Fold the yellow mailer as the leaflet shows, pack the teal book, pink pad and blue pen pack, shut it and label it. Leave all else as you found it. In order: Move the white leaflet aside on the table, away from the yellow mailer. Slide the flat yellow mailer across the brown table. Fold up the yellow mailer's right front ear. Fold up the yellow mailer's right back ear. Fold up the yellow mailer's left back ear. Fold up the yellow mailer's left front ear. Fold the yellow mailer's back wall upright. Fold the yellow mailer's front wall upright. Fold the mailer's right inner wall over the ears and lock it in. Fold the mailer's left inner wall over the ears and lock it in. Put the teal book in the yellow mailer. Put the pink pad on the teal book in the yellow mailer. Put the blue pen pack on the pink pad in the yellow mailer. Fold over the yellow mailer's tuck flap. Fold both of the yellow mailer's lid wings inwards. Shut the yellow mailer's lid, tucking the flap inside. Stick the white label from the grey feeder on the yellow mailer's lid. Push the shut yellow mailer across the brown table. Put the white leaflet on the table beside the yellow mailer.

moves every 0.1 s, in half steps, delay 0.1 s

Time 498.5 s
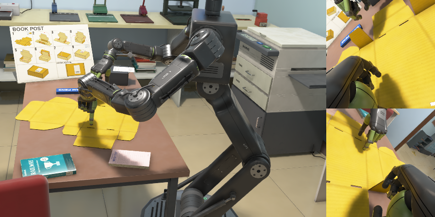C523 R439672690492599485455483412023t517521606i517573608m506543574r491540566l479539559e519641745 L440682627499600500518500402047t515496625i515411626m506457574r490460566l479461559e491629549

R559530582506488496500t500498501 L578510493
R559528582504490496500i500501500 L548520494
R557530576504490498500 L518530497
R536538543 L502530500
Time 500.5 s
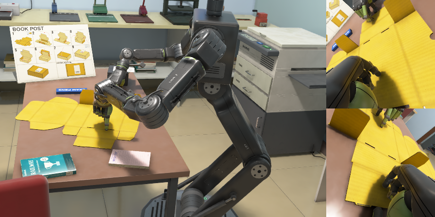C523 R455691707496600491464491407026t515518606i516575608m506543574r491540566l479539559e534640754 L453686626499600501518501402052t515499624i515406626m506457574r490460566l479461559e499632541

R500500488476500507500 Li500500499
R502494492472500509500t501501500 Lt499493501i500501500
R500490490474500509500i500500499
R500484488476500509500 Lt499492500i500502500
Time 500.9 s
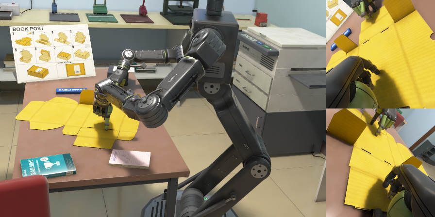C523 R455689706490596475465473410028t515517607i516576608m506543574r491540566l479539559e538642753 L453687626499600500518500402054t515501624i515405625m506457574r490460566l479461559e499632542

R499478486478500507500t503502499
R499474480484498505500t503503499 Lt499491500i500503500
R499472474490498502500t503504499 Lt499490501
R499470468500500500500 Li501504501
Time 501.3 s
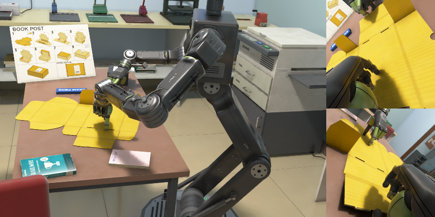C523 R455684705486593466466463413029t515516607i516576607m506543574r491540566l479539559e539643752 L453687626499600500518500402055t515501624i515406624m506457574r490460566l479461559e499632541

R496472462506500496500t503505498 Lt500489501
R496476458510500494500 Lt500488501i501504502
R498484458512500494500t504506498 Lt500487501
R499492476514500493500 Li501503501
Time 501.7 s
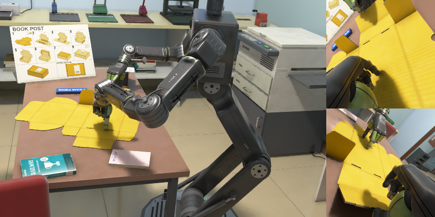C523 R454678701488595472466469411026t516519606i516576607m506543574r491540566l479539559e537641754 L453686626499600501518501402054t514501624i514408625m506457574r490460566l479461559e499632541

R500502500516500491500 Lt501486501
R499500530520502491500t502501500 Lt501486501
R500500544520502491500t500500501 Lt501486501i501505501
R499500530514500493500t499499501
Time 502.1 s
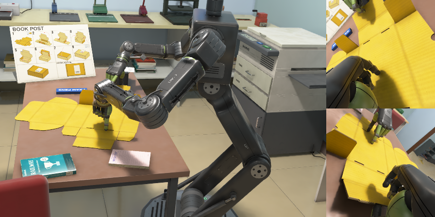C523 R455678703494599485464483408023t519521605i516576607m506543574r491540566l479539559e534638755 L453686626499600500518500402053t514500624i515406625m506457574r490460566l479461559e499632541

R498498512506500498500t498499501 Lt501486501
Rt498498500 Lt501485501i501506501
Rt498498500
Lt501484501
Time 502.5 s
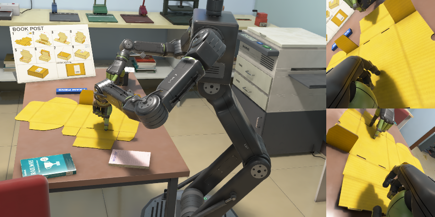C523 R455678706495599489464488408025t517520606i516576607m506543574r491540566l479539559e533636757 L453686626499600500518501402053t515500624i515407626m506457574r490460566l479461559e499632541

Rt500497504i500503506m500500504r500500501
Rt501491513i500512515m499503521r499499514l501498505 Li501507500
Rt500480517i502523516m498524542r498511539l500500526 Lt501483500
Rt497474512i504524509m498555544r495545552l497524546
Rt498479504i505514502m499552527r498565538l492559538 Lt501482501
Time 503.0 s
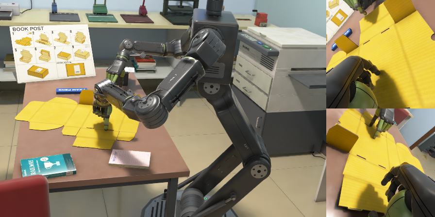C523 R455678706495599489464488408045t517509619i516591623m505548599r490539584l480536569e533636757 L453686626499600500518500402053t515500624i515407625m506457574r490460566l479461559e499632541

Ri503505499m500536507r500547515l492558517 Li501508501
Rm500516500r501525500l497535498 Lt501484501
Rm500508499r500510498l500512495
Rl500508496
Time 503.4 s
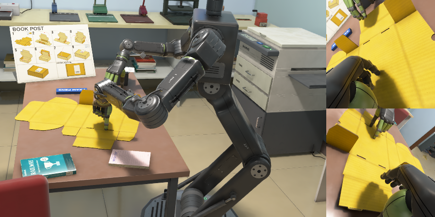C523 R455678706495599489464488408096t515488623i521602625m504603626r488600623l472596606e533636757 L453686626499600500518500402049t515497625i515407625m506457574r490460566l479461559e499632541

hold
Lt502486500
Lt502487500i502508501
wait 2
Lt501488500i501509501
Li501509502
hold
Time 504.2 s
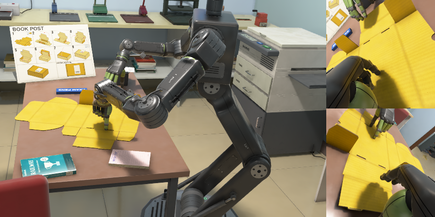C523 R455678706495599489464488408096t515488623i521601626m504606625r487607621l472604602e533636757 L452686626499600500518500402049t515497624i515407625m506457574r490460566l479461559e499632541

hold
Lt501488501i501509501
Lt501489501
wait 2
Li501508500
hold
Lt501489500
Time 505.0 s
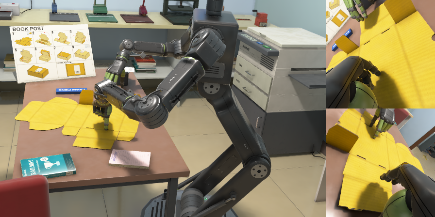C523 R455678706495599489464488408096t515488623i521601626m504606625r487607621l472604602e533636757 L452686626499600501518501402049t515497625i515409626m506457574r490460566l479461559e499632541

hold
Lt502490501
hold
Lt502490501
hold
R497494486502498498500t500514501i500493500m500490500r500490500l501493504 L506520494t501494501i501506501
R498476454506494496500t500516501i500491500m500487500r500488500l501491504 L506498494t501491501i501510501m500500498r500500498l500500499
